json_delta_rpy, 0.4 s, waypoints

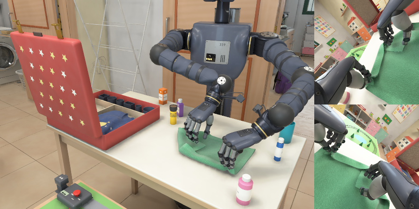R 593 49 44, 7 -4 -100, 87 -49 8, 36, tips 15 22 124, 21 72 125, 4 73 125, -12 73 122, -28 74 109. L 701 166 38, 10 -18 -98, -45 87 -21, 0, tips 14 -39 125, 21 -52 126, 7 -53 126, -13 -47 121, -28 -49 110. Base. Camera 1435 230 533, -85 -36 -38, -39 92 0

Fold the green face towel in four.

{"right": {"position": {"x": -1.9, "y": 1.1, "z": -17.4}, "rotation": {"roll": 0.3, "pitch": 0.7, "yaw": -0.1}, "thumb": {"thumb_x": -0.1, "thumb_y": 0.2, "thumb_z": 0.0}, "index": {"index_x": 0.1, "index_y": 0.8, "index_z": -0.1}, "middle": {"middle_x": 0.1, "middle_y": 0.1, "middle_z": 0.1}, "ring": {"ring_x": 0.0, "ring_y": 0.2, "ring_z": -0.2}, "little": {"little_x": 0.1, "little_y": 0.1, "little_z": 0.0}}, "left": {"position": {"x": 0.1, "y": 0.0, "z": 0.3}, "thumb": {"thumb_x": 6.6, "thumb_y": -39.5, "thumb_z": -22.3}, "index": {"index_x": -2.1, "index_y": 24.3, "index_z": -11.9}, "middle": {"middle_x": -1.7, "middle_y": 13.4, "middle_z": -7.1}, "ring": {"ring_x": 0.0, "ring_y": -0.1, "ring_z": 0.0}, "little": {"little_x": 0.1, "little_y": 0.0, "little_z": 0.0}}}
